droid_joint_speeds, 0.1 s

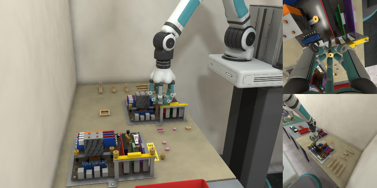R joints -23 24 116 0 40 -81, 494 183 907, 0 0 -100, -24 97 0, 23, tips 0 -20 146, 18 -6 146, 12 16 146, -11 16 147, -19 -6 146. Torso joints 673. Base. Camera 760 1122 1332, -17 -91 -38, -98 18 1

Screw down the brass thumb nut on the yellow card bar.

[0.00, -0.05, 0.07, -0.05, -0.09, -1.93, 0.85, 0.000, 0.000, 0.000, 0.000, 0.000, 0.000, 0.000, 0.000, 0.000, 0.000, 0.000, 0.000, 0.000, 0.000, 0.000, 0.000, 0.000, 0.000, 0.00]
